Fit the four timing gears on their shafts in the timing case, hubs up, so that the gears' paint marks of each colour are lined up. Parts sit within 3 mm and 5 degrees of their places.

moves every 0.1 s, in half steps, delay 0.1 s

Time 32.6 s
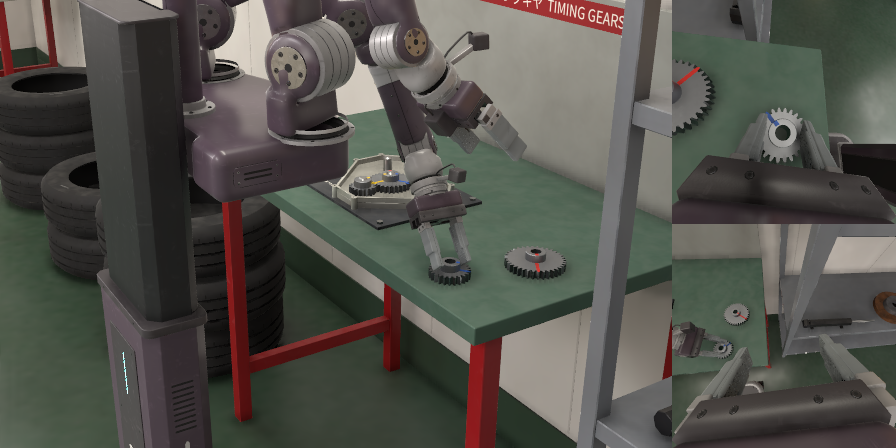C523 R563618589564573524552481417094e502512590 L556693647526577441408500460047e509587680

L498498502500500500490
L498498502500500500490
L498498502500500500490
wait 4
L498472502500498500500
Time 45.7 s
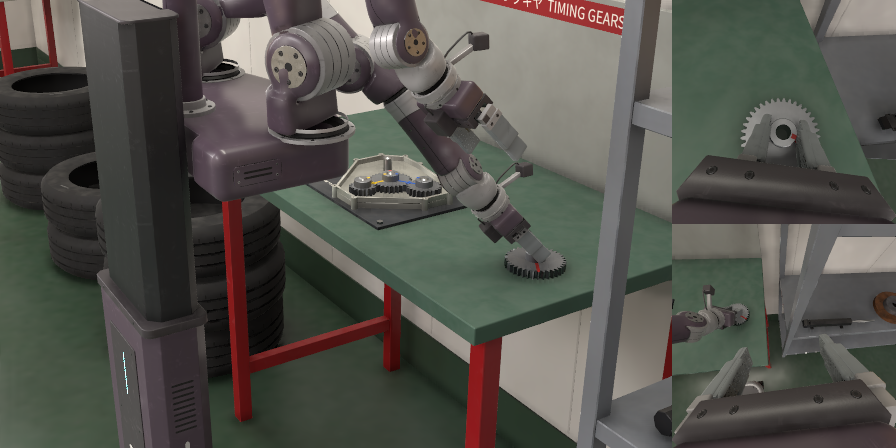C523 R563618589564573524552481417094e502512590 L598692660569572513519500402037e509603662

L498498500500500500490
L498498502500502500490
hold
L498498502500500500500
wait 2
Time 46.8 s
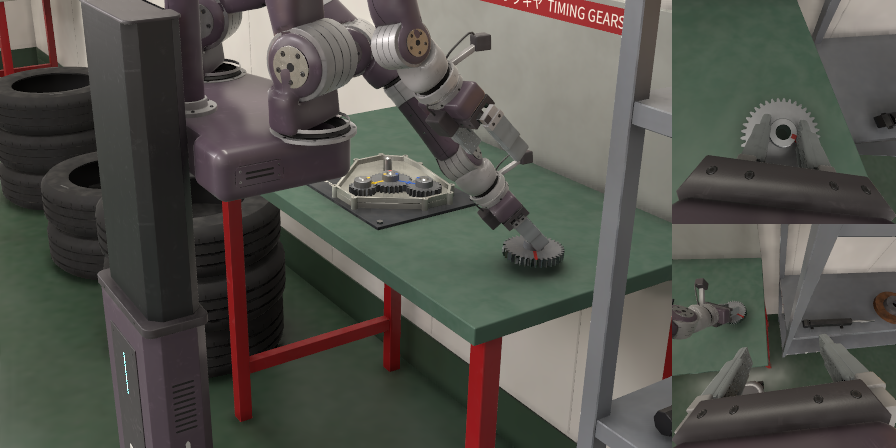C523 R564618589564573524553481417094e502512590 L595683664566574510515500401037e506589667

L447442599501518506500
L442464608499518506500
L442472610500518504500
L440478610500514502500e449492563
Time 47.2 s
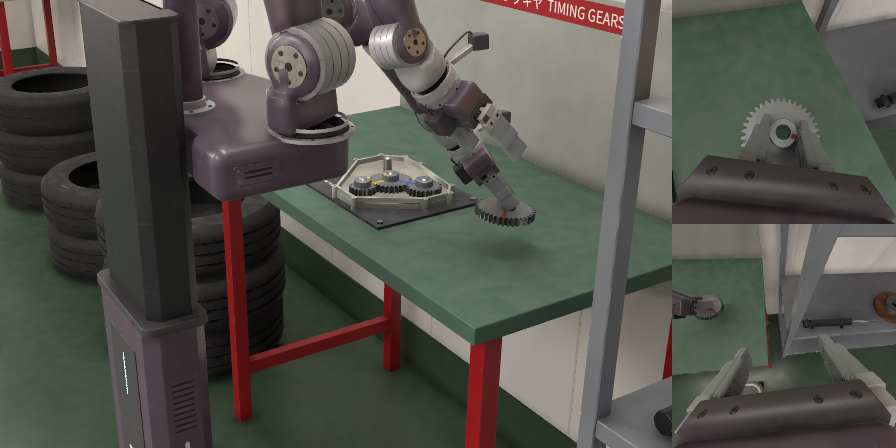C523 R563618589564573524553481417094e502512590 L585673681563578502503500400037e498581678

L437480612498512500500e463482560
L439482612498508498500e475478564
L439484614498504496500e481478566
Re500498498 L439486614499500494500e487478567
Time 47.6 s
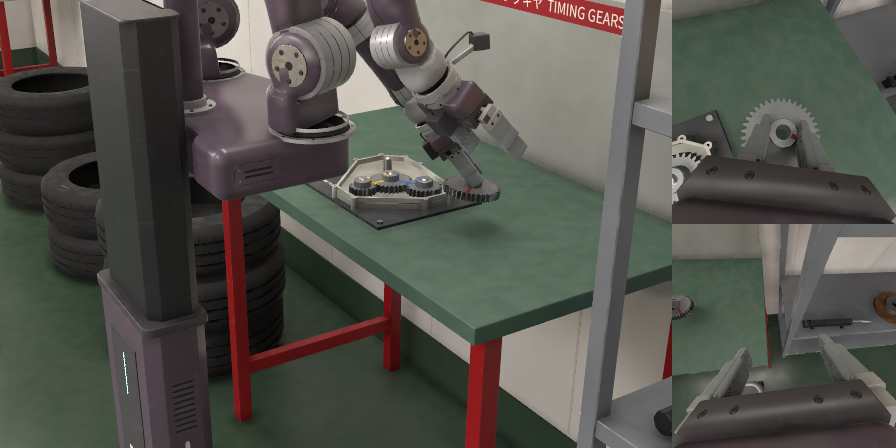C523 R563618589564573524553481417094e503512589 L570671707561579494493498400037e488577695

Re500500500 L439486616499496492500e486480569
L439490616501492492500
L439490616503486492500
L439490616503482492500
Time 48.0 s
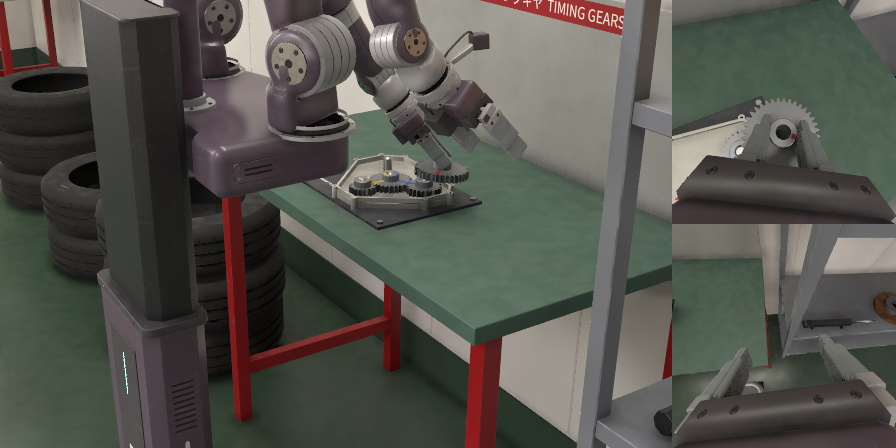C523 R563617590564573524553481417094e503512589 L559671729564576494494497400037e485574705

L439492618503478492500
L439496620505474494500
L439496618504472496500
L444498609504474496500
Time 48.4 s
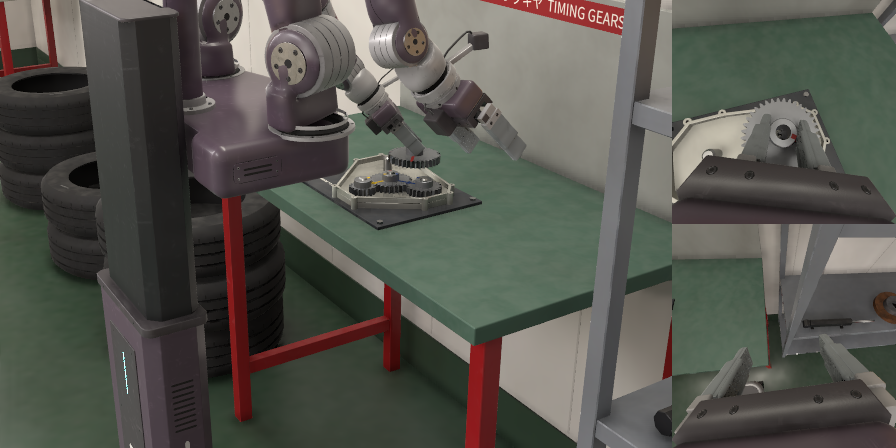C523 R563617590564573524553481417094e503512589 L544672757567574508512499401037e476578717

L450502593504478496500
L462506568502482498500
L475504546502488498500
L488498521
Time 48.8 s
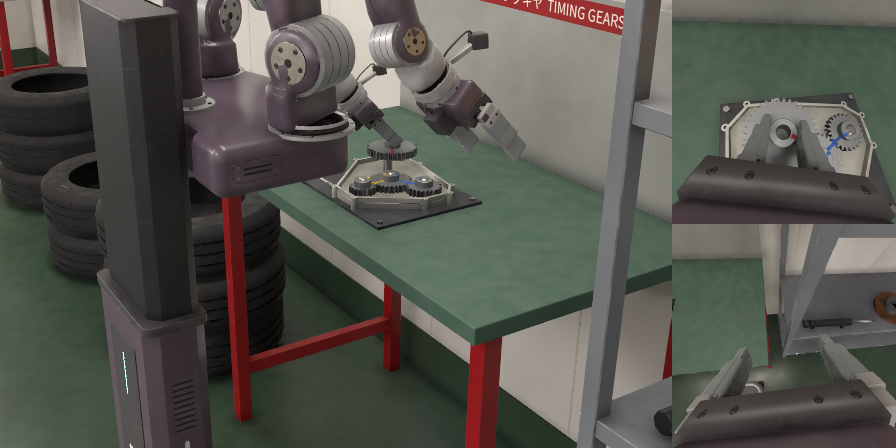C523 R563617590564573524553481417094e503512589 L535675773566573517525500403037e473581723

L495492506
Le510484519
Le510484519
hold
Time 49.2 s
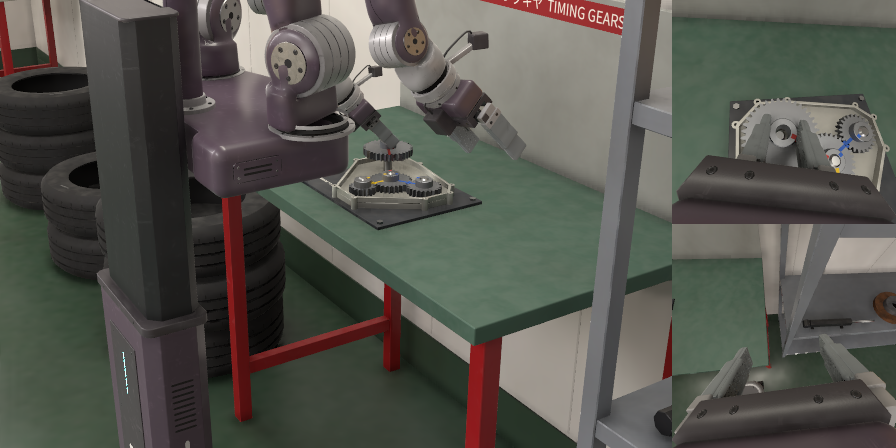C523 R563617590564573524552481417094e503512589 L534676776566573519527501404037e472583724

hold
L498494500
L498498500
Re498500500 L496502500e506500515
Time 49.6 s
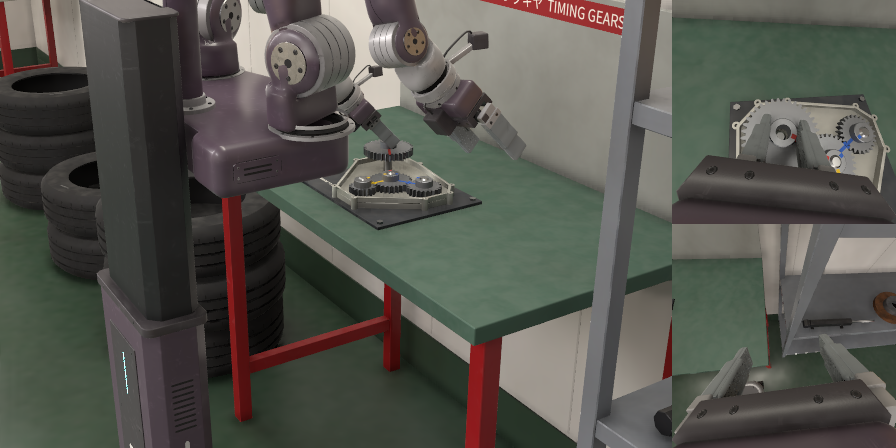C523 R563617590564573524552481417094e503512589 L534676777566572519527501404037e473583725

L496502498e507500513
L496502498e503506506
L496504496e502510502
L498502498e502510502
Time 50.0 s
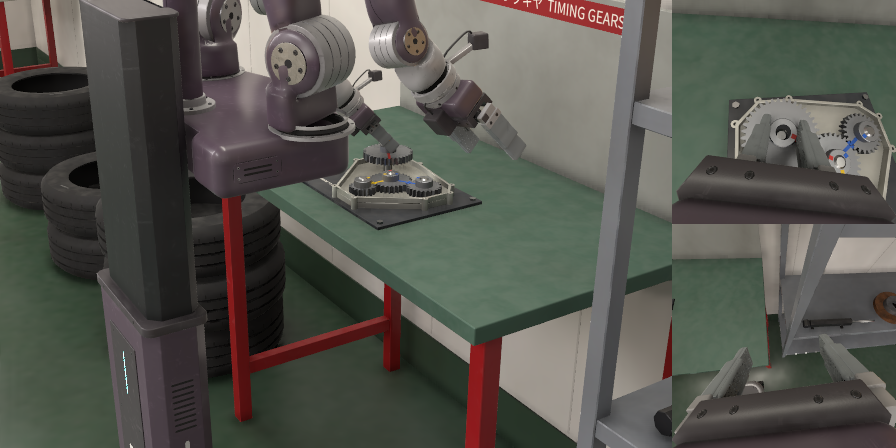C523 R563617590564573524552481417094e502512590 L534679777566572519527500404037e473584727

L498504498e502510502
L498502498e502508502
L498502498e502510502
L498502498e500510502
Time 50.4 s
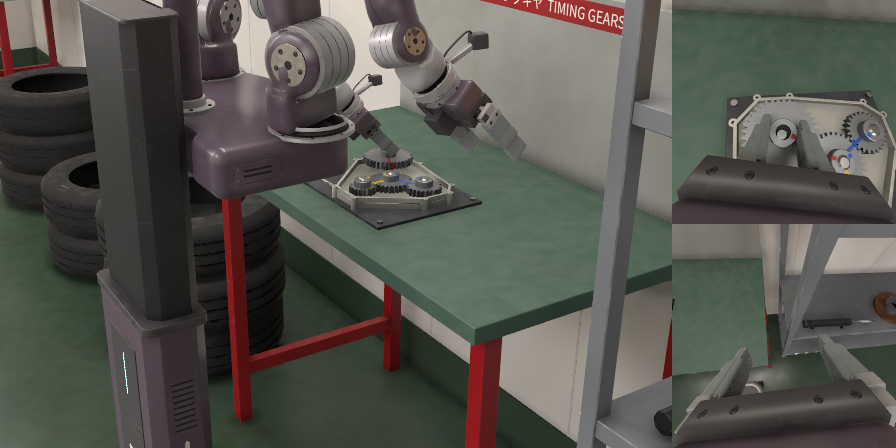C523 R563617590564573524552481417094e502512590 L534681777566573519527501404037e474586727

L498502498e500510502
Re504498496 L498502498e500510502
L498502498e500510502
L498502498e502510502
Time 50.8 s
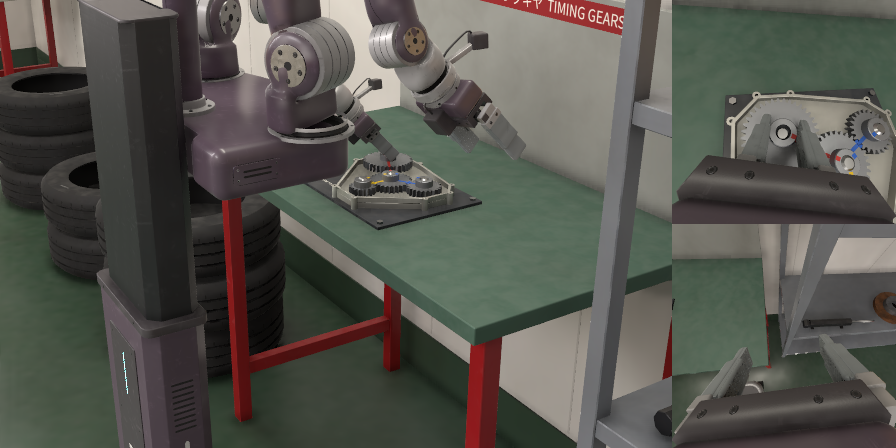C523 R563617590564573524553481417094e502512590 L534684777566572519527501404037e474588727

L498502498e502510502
L498502498e502510502
L498500498e500508502
Le500504500
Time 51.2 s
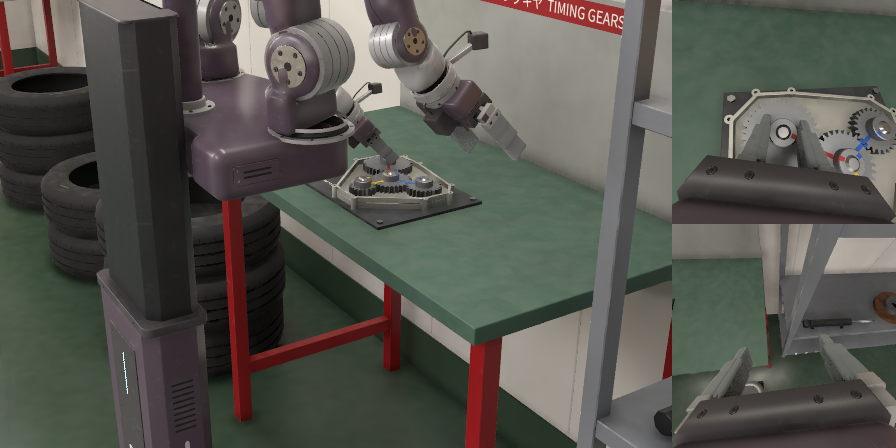C523 R563617590564573524552481417094e502512590 L534686777566572519527501404037e474590727

hold
hold
L500496498500500498522
hold
L498498498
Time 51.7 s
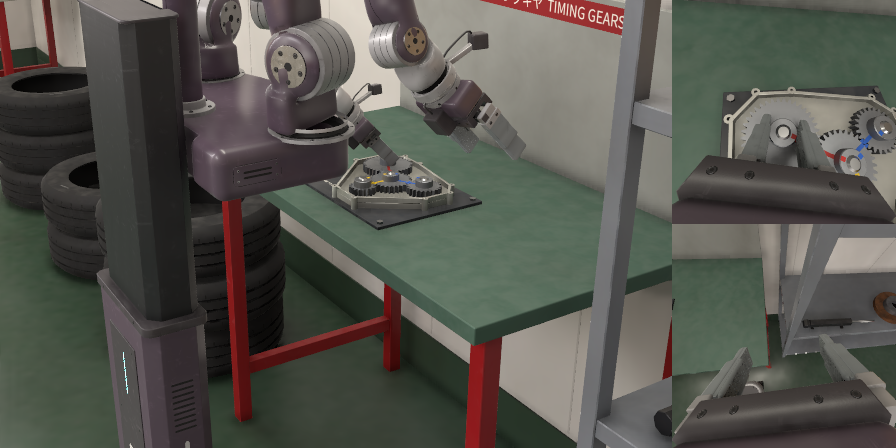C523 R563617590564573524552481417094e502512590 L534686777567572520527501404056e474591727

hold
L496494498
L496476496
L495456493
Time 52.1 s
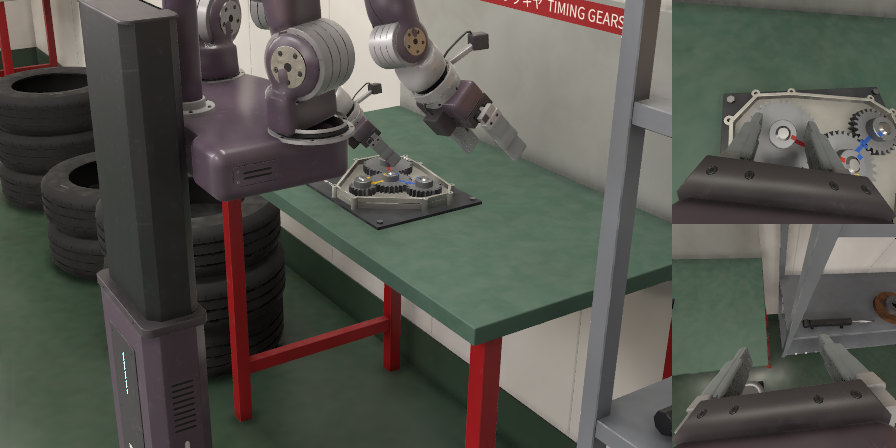C523 R563618590564573524552481417094e502512590 L534686777567572519527501404059e474591727

L489438487
L484424480
L475418469
Re498500500 L466420460e479410472
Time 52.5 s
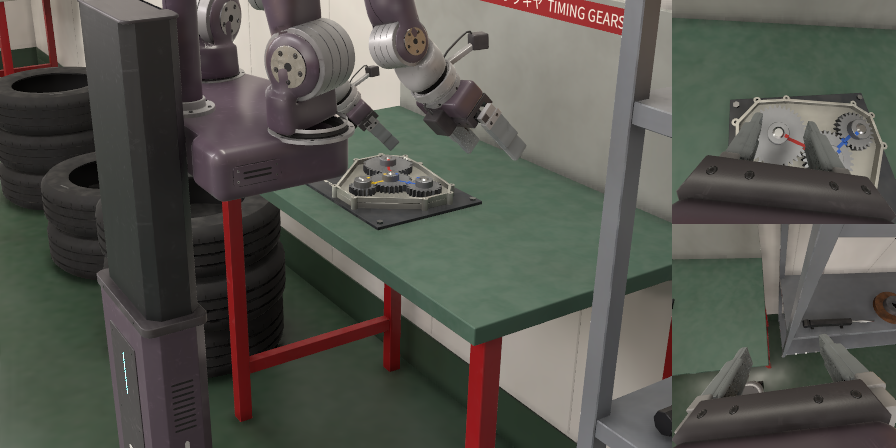C523 R563618590564573524552481417094e502512590 L531671774567572520528501404059e470575722

Re496500500 L461426451e479406474
Re496500500 L458436447e481412476
Re496500502 L459448449e479428474
Re496500502 L465458456e481444476
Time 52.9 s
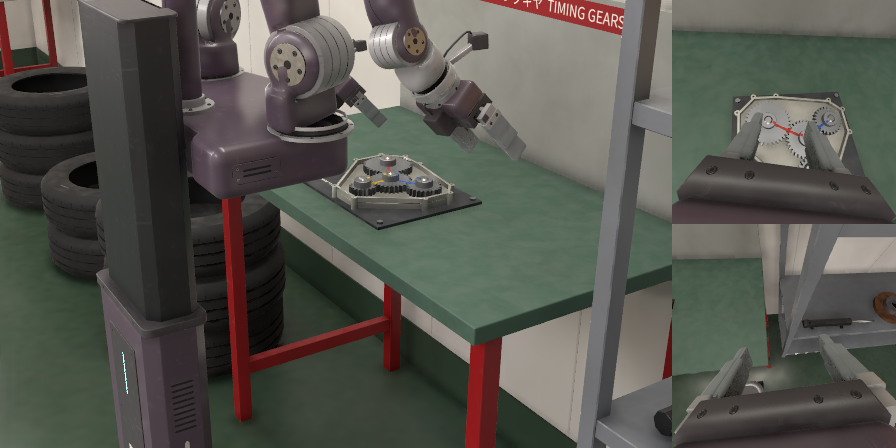C523 R563617589564573524552481417094e501513590 L523657764567572520528501404059e466557716

L472472465e486458482
L481482476
L491492487
hold
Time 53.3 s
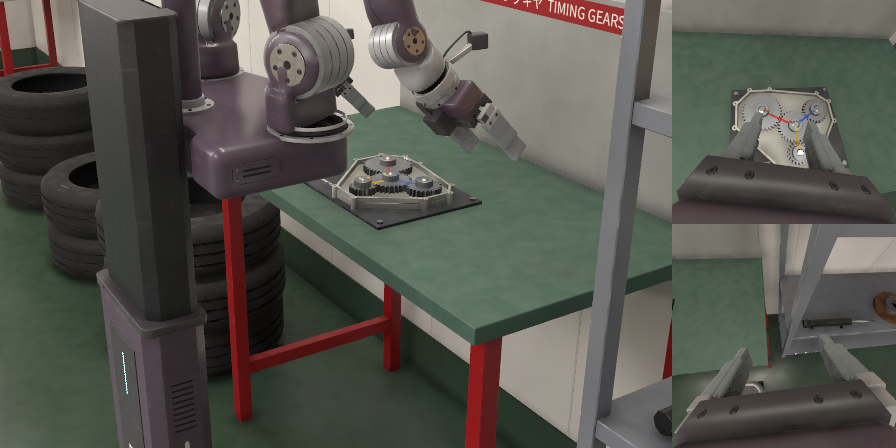C523 R563617589564573524552481417094e502512590 L518651758567572520528501404059e463551713

hold
hold
hold
hold
L500498496
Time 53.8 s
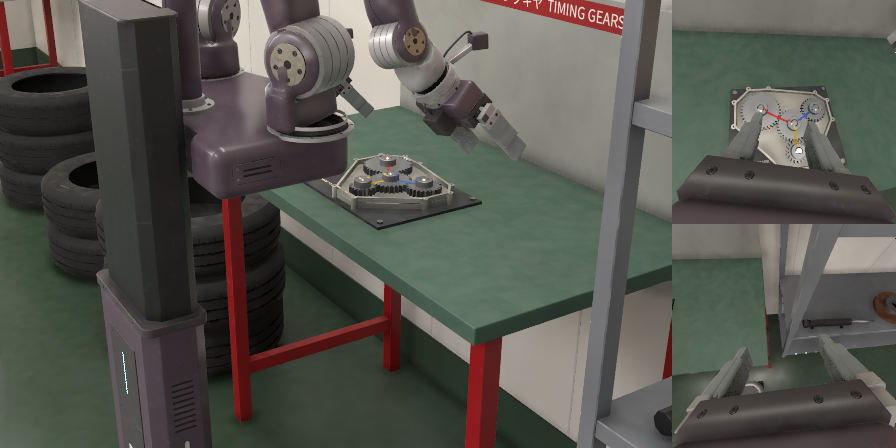C523 R563617590564573524552481417094e502512590 L518651758567572519527501404059e463551714

hold
hold
hold
hold
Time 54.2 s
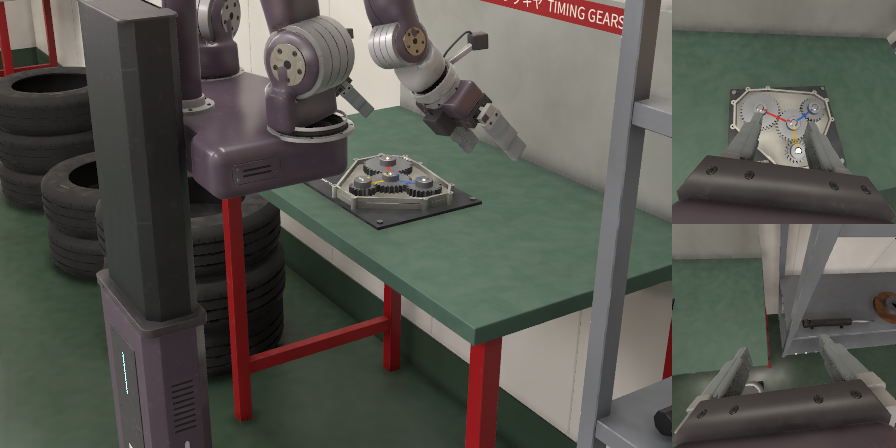C523 R563617589564573524552481417094e502512590 L518651757567572520528501404059e463551713

hold
hold
hold
hold
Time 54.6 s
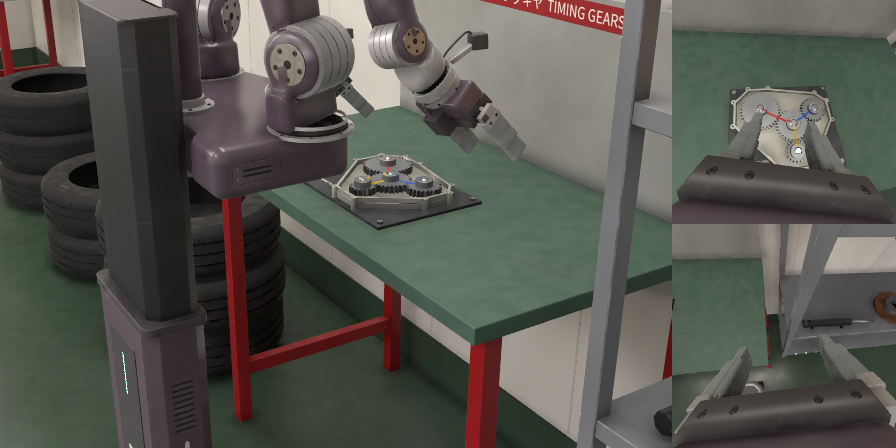C523 R563617589564573524552481417094e502512590 L518651757567572519527501404059e463551713

hold
hold
hold
hold
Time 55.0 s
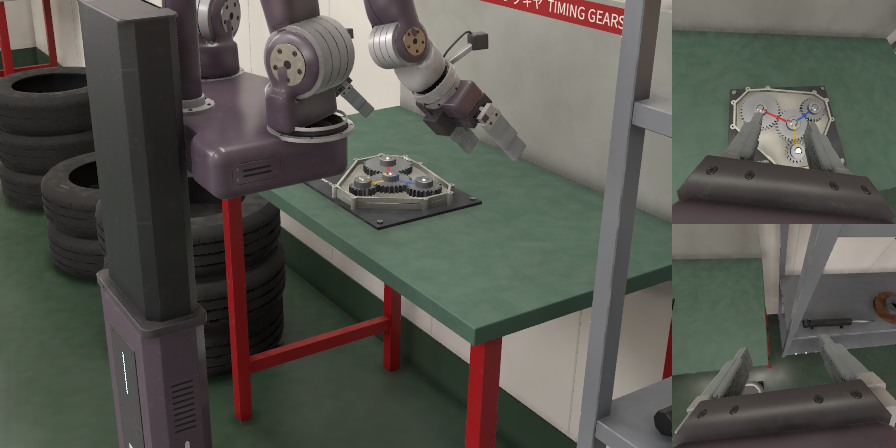C523 R563617589564573524552481417094e502512590 L518651757567572519527501404059e463551713

done
